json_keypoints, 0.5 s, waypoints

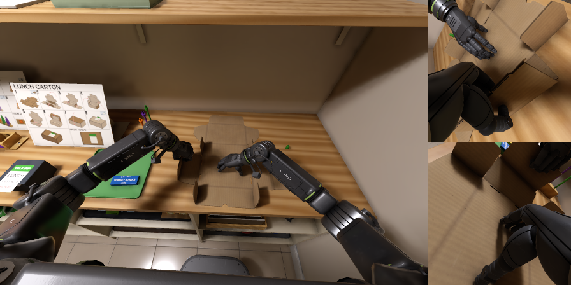R 478 -49 13, 1 2 -100, 18 98 2, 81, tips 13 -11 103, 18 89 104, 3 90 105, -10 90 102, -24 88 86. L 490 151 75, 18 23 -96, -8 97 22, 0, tips 14 -23 90, 18 -35 85, 5 -36 59, -8 -34 53, -18 -33 48. Base. Head 3 50. Camera 127 4 632, 64 3 -77, 5 -100 0
{"right": {"points": [477.1, -51.9, 133.1, 469.0, -98.5, 11.9, 487.1, 0.4, 14.4], "thumb": [12.6, -11.1, 103.0], "index": [17.7, 88.8, 104.3], "middle": [3.2, 89.7, 105.1], "ring": [-10.5, 89.7, 102.4], "little": [-24.0, 88.1, 85.6]}, "left": {"points": [468.5, 124.1, 189.5, 489.2, 161.4, 76.9, 490.9, 141.4, 72.4], "thumb": [13.7, -22.9, 89.6], "index": [17.9, -35.5, 84.7], "middle": [5.1, -36.5, 58.9], "ring": [-8.3, -34.3, 53.2], "little": [-17.5, -33.1, 48.2]}, "base": [0.0, 0.0, 0.000], "head": [0.053, 0.872]}

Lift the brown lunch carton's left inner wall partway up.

{"right": {"points": [478.7, -48.9, 125.4, 468.9, -98.7, 5.6, 487.2, 0.2, 5.2], "thumb": [12.1, -11.1, 103.1], "index": [17.8, 89.3, 104.1], "middle": [0.5, 93.7, 105.4], "ring": [-10.5, 89.9, 102.3], "little": [-23.9, 88.4, 85.7]}, "left": {"points": [469.8, 68.5, 229.6, 489.9, 114.3, 120.0, 491.5, 95.2, 114.2], "thumb": [15.6, -38.8, 82.6], "index": [19.6, -25.4, 79.1], "middle": [5.1, -36.5, 54.9], "ring": [-8.3, -34.5, 50.3], "little": [-17.7, -33.1, 44.6]}, "base": [0.0, -0.1, 0.000]}
